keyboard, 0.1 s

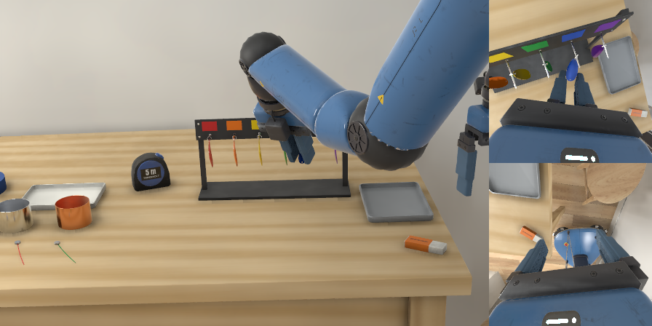R 367 444 1040, -4 100 2, 97 3 25, 94. L 77 439 1202, 27 88 39, 86 -3 -51, 19. Camera 537, -2 35 94, 100 5 0

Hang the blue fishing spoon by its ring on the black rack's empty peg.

L> d1 z10
